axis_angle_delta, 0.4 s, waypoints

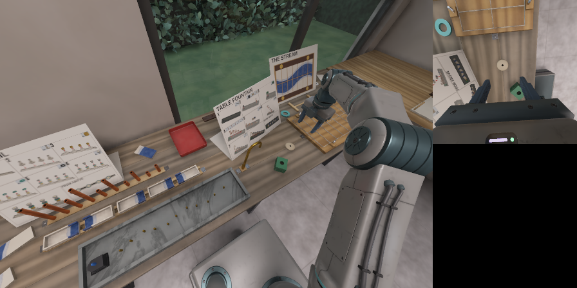R 562 428 189, 2 -1 -100, -1 -100 1, 65. Base. Head 60 54. Camera -41 213 717, 29 51 -81, 87 -50 0

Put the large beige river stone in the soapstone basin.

position: -0.1 1.0 -16.3; rotation: 0.04 1.00 0.00 1.1
base: 0.0 0.0 0.0
